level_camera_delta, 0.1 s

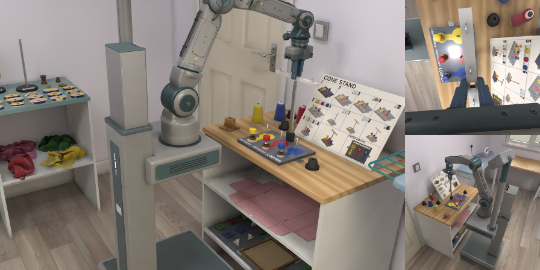R 385 463 1708, -1 100 0, 84 1 54, 18. Base. Camera 1524, 0 39 92, 100 -1 0

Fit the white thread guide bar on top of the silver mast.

R499506500500500500482 B500500500
